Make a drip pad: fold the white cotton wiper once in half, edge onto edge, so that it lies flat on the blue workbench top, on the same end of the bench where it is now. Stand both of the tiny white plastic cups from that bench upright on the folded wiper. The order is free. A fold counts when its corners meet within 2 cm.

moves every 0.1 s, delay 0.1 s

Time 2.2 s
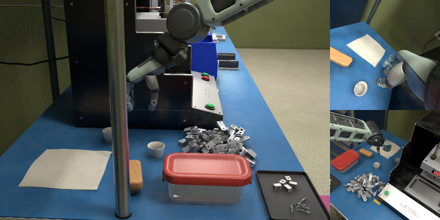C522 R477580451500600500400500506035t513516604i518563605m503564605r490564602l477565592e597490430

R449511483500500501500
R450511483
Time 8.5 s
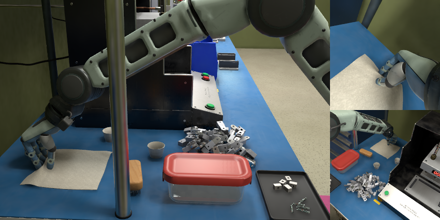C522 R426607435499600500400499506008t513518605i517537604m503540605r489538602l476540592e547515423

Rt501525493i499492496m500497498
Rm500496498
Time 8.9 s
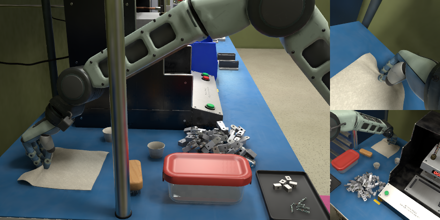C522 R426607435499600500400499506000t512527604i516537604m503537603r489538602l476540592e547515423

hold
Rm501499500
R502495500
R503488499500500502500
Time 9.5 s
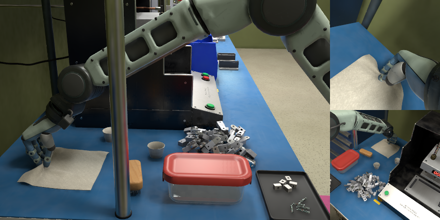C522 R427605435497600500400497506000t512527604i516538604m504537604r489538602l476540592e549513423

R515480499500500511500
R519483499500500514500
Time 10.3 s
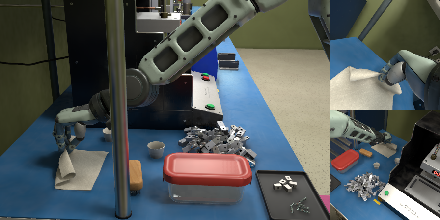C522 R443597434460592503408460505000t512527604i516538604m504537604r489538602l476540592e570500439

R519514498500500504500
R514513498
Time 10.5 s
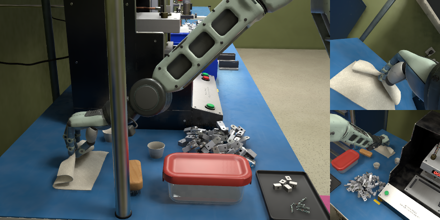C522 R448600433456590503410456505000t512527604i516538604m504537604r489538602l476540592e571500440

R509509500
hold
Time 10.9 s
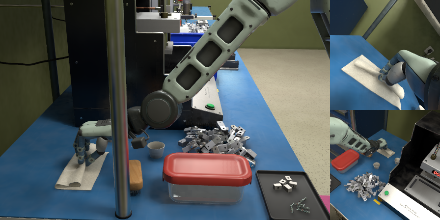C522 R451603433456590503410456505000t512527604i516538604m504537604r489538602l476540592e571500441

hold
Rt502514496i501493497m500501500r500502501l500502500
Rt501504499i502505501m499511502r500507501l498511501
Rt501492500i502518502m500521502r499519501l499519501
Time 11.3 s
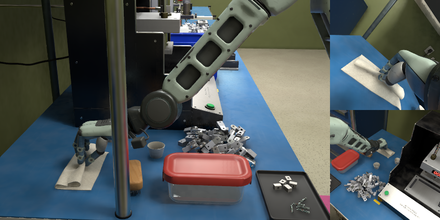C522 R451603433456590503410456505000t512529604i517539604m503540604r489541603l476543592e571500441

Rt500487501i500521502m500523501r500520500l500520500
Rt500487501i500520500r501514499l501512499
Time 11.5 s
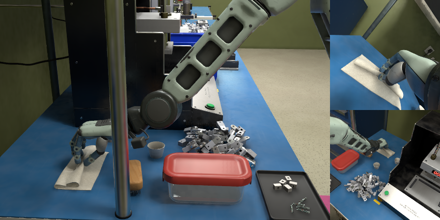C522 R451603433456590503410456505020t513522604i518553606m503556606r489554603l475557593e571500441

Ri500511499r501508499l501506499
Rr500505499l501504499
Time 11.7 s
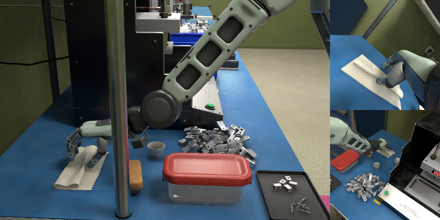C522 R451603433456590503410456505034t512516604i518562605m503563605r490560602l476562592e571500441

Ri500501500
Rr500502500
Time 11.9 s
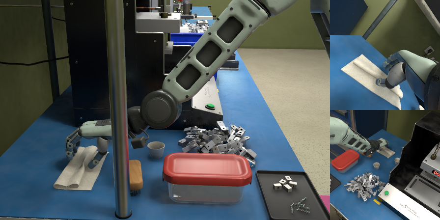C522 R451603433456590503410456505036t512515604i518563605m503563605r489563602l476565592e571500441

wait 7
R501498499500500498500
R500498500500500495500
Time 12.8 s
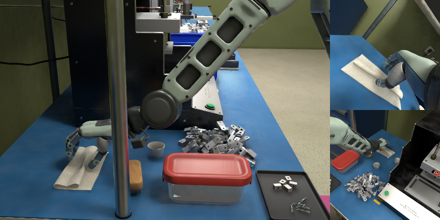C522 R451603433456590503410456505036t512515604i518563605m503563605r490564602l476565592e571500441

R499497500500500491500
R498497500500500488500
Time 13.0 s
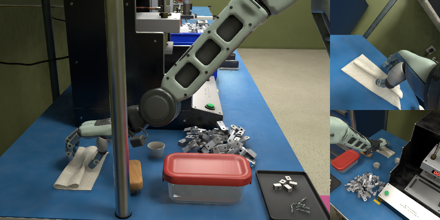C522 R451603433461592503408461505036t512515604i518563605m503563605r490564602l476565592e571500439

R497497499499500485500
R497497500499500484500
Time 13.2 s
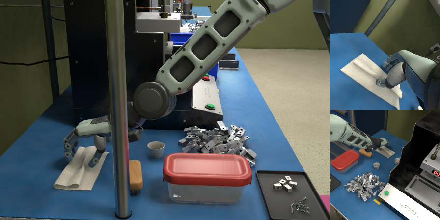C522 R450603433470595502405470505036t512515604i518563605m503563605r490564602l476565592e570500434

R497496499499500483500
R498496499499500483500
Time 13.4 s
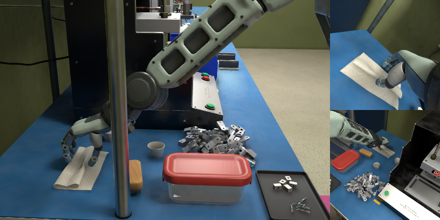C522 R450603433483598501402482506036t512515604i518563605m503563605r490564602l476565592e568501427

R498497499499500484500
R497497501500500485500
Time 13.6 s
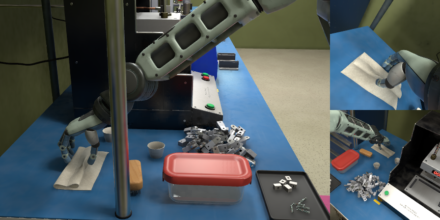C522 R450602433495600500400495506036t512515604i518563605m503563605r490564602l476565592e566502421

R498497501500500487500
R499498500500500490500
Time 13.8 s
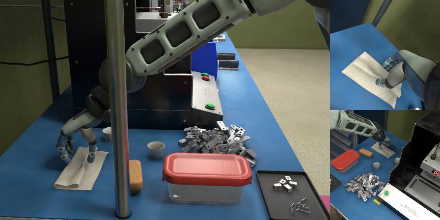C522 R449602433506600500400506506036t512515604i518563605m503563605r490564602l476565592e563504418

R500499500500500494500
hold
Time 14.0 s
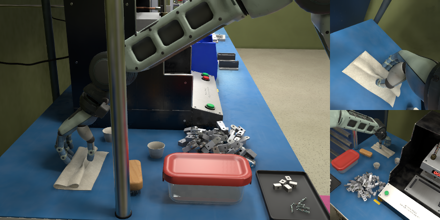C522 R449602433513599500401513506036t512515604i518563605m503563605r490564602l476565592e561505417

hold
hold
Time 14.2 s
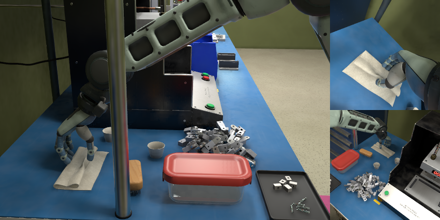C522 R449602433514599499401514506036t512515604i518563605m503563605r490564602l476565592e561505417

hold
Rt500504500i500496500m500495500r500496500l500495500
Rt500505500i500495500r500495500
Rt500505500i500495500m500495500r500495500l500495500
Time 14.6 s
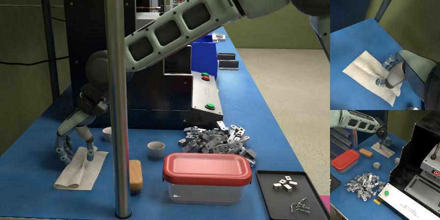C522 R449602433513599499401513506031t513517604i518561605m503561605r490562602l476562592e561505417

Rt500504500i500495500m500495500r500495500l501495500
Rt500504500i500495500m500495500r500495500l501495500
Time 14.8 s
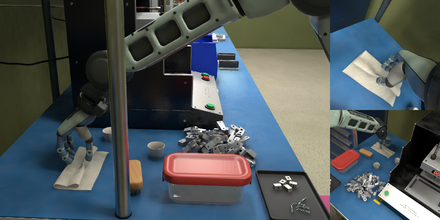C522 R449602433513599499401513506025t513520604i518558605m503558605r490559602l476559592e561505417

Rt500504500i500495500m500495500r500495500l500495500
Rt500504500i500495500m500494500r500495500l500495500
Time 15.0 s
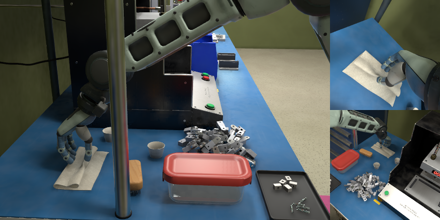C522 R449602433513599499401513506020t513522604i518555605m503555605r490555602l477556592e561505417

Rt500504500i500495500m500494500r500495500l500495500
Rt500504500i500494500m500495500r500495500l500495500
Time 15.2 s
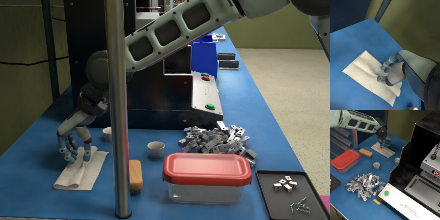C522 R449602433513599499401513506014t513524605i518552605m503551606r490552602l477553592e561505417

Rt500505500i500496500r500496500l500497500
Rt500505500
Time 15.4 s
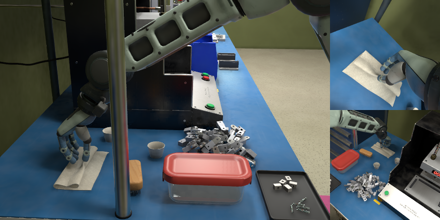C522 R449602433513599499401513506009t513527605i518548606m503548606r490549602l477550592e561505417

Rt500502499i500498499m500499499
Rt500507498i500496499m500498499
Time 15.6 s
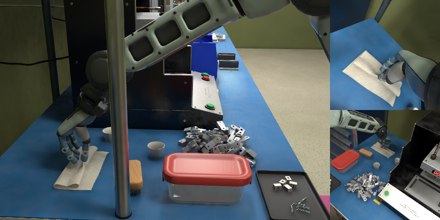C522 R449602433513599499401513506005t513530605i518547606m503547606r490548602l477549592e561505417

R499499501500500501500t500502500i500501500m499500500
R497499502500500502500m500501501
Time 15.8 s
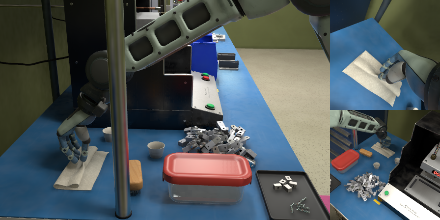C522 R449602433513599499401513506000t513533603i518545605m503546605r490548602l477549592e561505418

R496500502500500503500m500501500
R496500501500500503500
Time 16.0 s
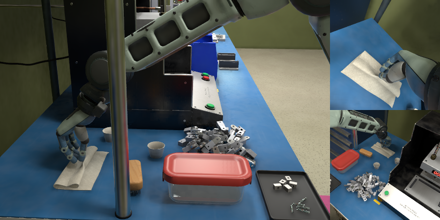C522 R448602434512599500401512506002t513532604i518547605m503547605r490548602l477549592e561506418

R496500502500500503500
R497501502500500503500
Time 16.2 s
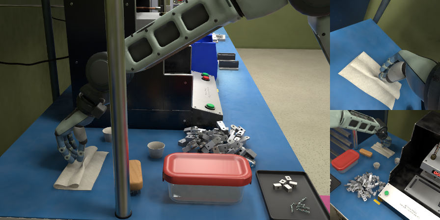C522 R447602434509600499401509506003t513532604i518547605m503547605r490548602l477549592e560506419

R498504501
R499507500500500501500
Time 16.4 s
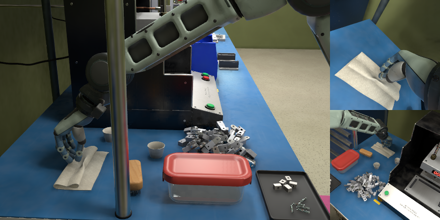C522 R446603435507600500400507506003t513532604i518547605m503547605r490548602l477549592e560506419

R500510500
R501509500i500499500
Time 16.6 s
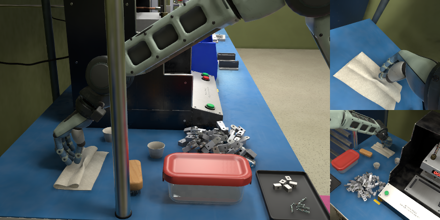C522 R446605435507600500400507506003t513532604i518547605m503547605r490548602l477549592e559507419

R501505500
hold
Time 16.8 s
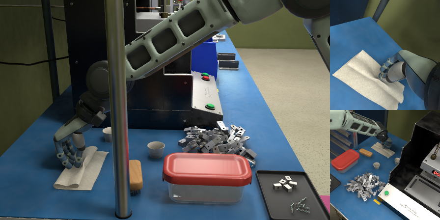C522 R446607435507600499400507506002t513532604i518547605m503547605r490548602l477549592e558507420

Ri500501500
Rm500501501
Rt499492500
Rt499490501
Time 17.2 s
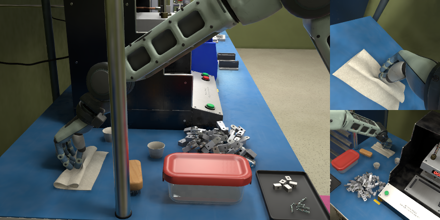C522 R446607435507600499400507506002t513532604i517546605m503546605r490548602l477549592e558507420

Rt498485502
Rt497481502
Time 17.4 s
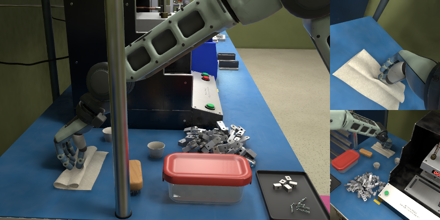C522 R446607435507600499400507506009t512525605i517546605m503546605r490548602l477549592e558507420

Rt497481500
Rt497482499
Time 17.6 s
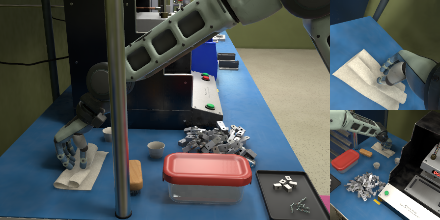C522 R446607435507600499400507506020t510514607i517546605m503546605r490548602l477549592e558507420

Rt497483498
Rt498487498
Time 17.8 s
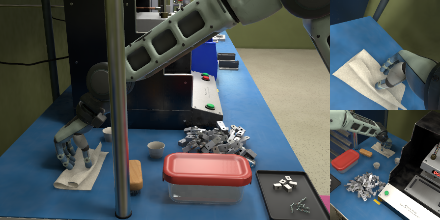C522 R446607435507600499400507506031t508503606i517546605m503546605r490548602l477549592e558507420

Rt498488497
Rt499491497
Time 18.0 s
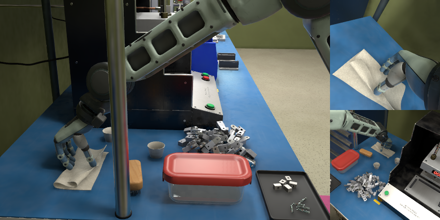C522 R446607435507600499400507506039t507494604i517546605m503546605r490548602l477549592e558507420

hold
hold
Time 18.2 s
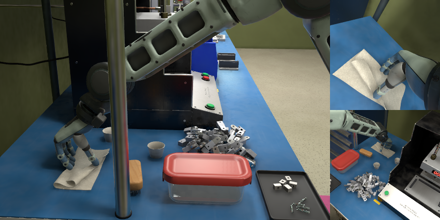C522 R446607435507600499400507506045t506488602i517546605m503546605r490548602l477549592e558507420

hold
hold
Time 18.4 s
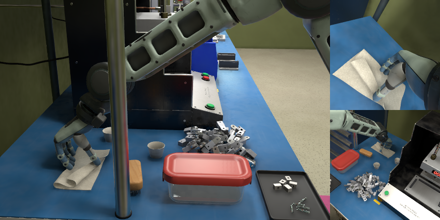C522 R446607435507600499400507506047t506487602i517546605m503546605r490548602l477549592e558507420

hold
hold
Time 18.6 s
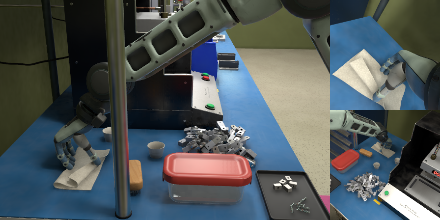C522 R446607435507600499400507506047t506487601i517546605m503546605r490548602l477549592e558507420

hold
hold
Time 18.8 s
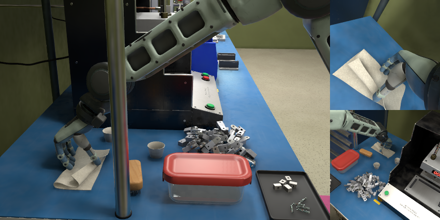C522 R446607435507600499400507506047t506487601i517546605m503546605r490548602l477549592e558507420

hold
hold
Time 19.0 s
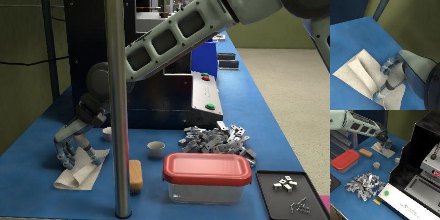C522 R446607435507600499400507506047t506487601i517546605m503546605r490548602l477549592e558507420

hold
hold
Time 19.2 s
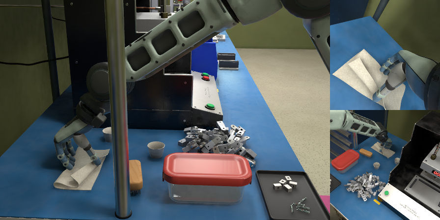C522 R446607435507600499400507506047t506487601i517546605m503546605r490548602l477549592e558507420

hold
hold
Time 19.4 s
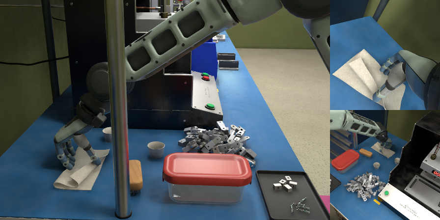C522 R446607435507600499400507506047t506487601i517546605m503546605r490548602l477549592e558507420

hold
hold
